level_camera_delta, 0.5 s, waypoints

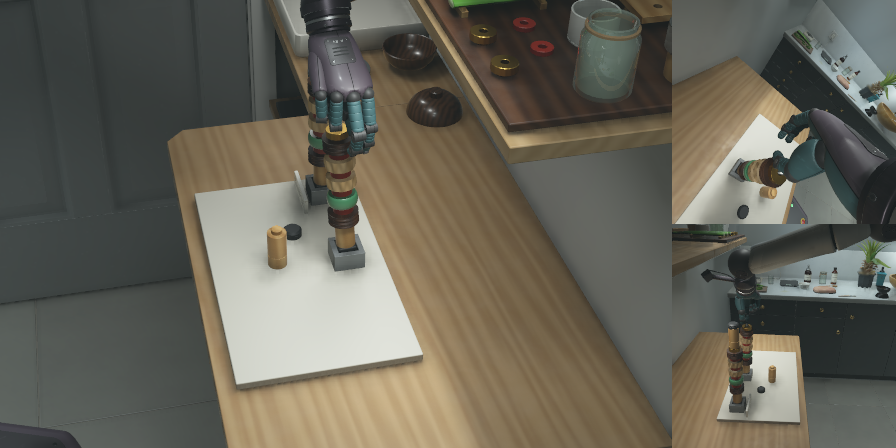R 27 821 1238, 0 100 -1, 29 -1 -96, 23, tips 20 37 120, 24 75 125, 7 76 125, -10 41 64, -22 40 58. Base. Camera 1061, 0 62 79, 100 -1 0

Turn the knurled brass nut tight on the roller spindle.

R499496510501499500541t490463502i500500500m500499500r500500501l500499501 B499501502
